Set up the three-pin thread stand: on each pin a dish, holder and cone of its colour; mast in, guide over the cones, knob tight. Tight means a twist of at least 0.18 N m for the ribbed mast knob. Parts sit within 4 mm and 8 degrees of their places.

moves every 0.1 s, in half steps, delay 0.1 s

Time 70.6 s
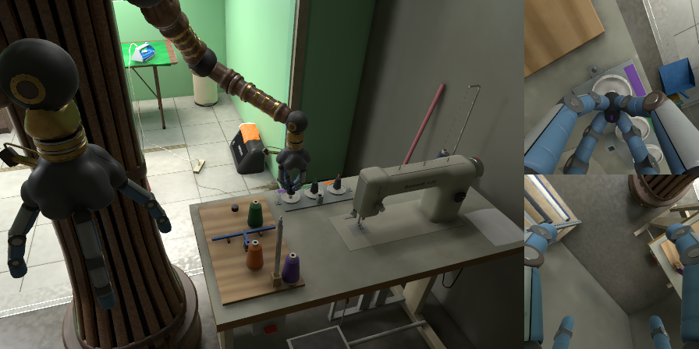C537 R438614352500600500590500544195t500390679i609500679m500609679r391500679e334555349 L537736546500600500443500582019t500519679i518500680m500481678r480500679e449626588

hold
hold
hold
hold
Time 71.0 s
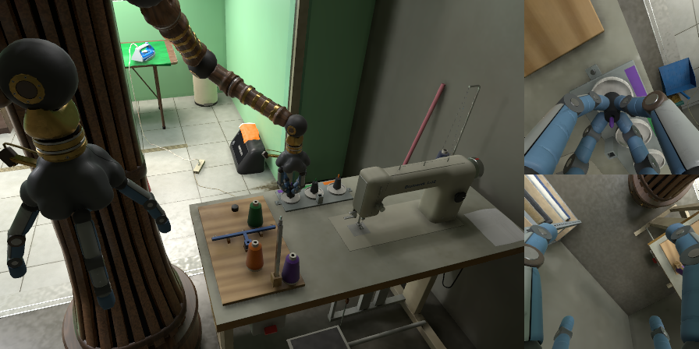C537 R438614352500600500590500544195t500390679i609500679m500609679r391500679e334555349 L537736546501600500443501582019t500519679i518500680m500480678r479500679e449626588

Lt500489494i483502491m500515492r516500492
L497500501t500496498i494501497m500505497r506500497
L497498501t500501500i501500500m500499500r499500500
L497494501t500501500i501500500m500499500r499500500
L497484501t500502500i502500500m500499500r498500500
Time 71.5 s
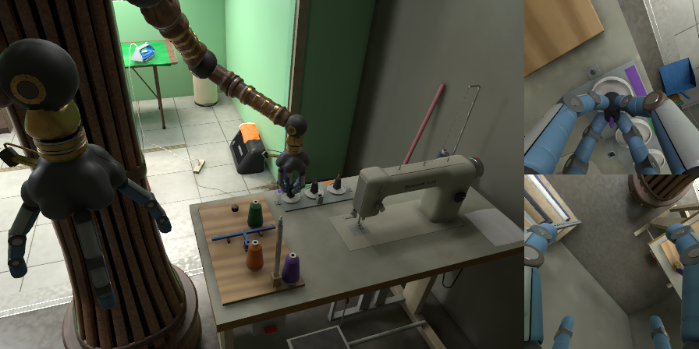C537 R438614352500600500590500544195t500390679i609500679m500609679r391500679e334555349 L537736546501600500443501582022t500521679i519500680m500479679r478500679e449626588

L496470500t500502499i502500499m500498499
L494452493t500506499i507500499m500495499r495500499
L489442478500498500500t500510500i513500499m500489500r490500499
L481444450500494500500t500515501i516500500m500484501r485500500
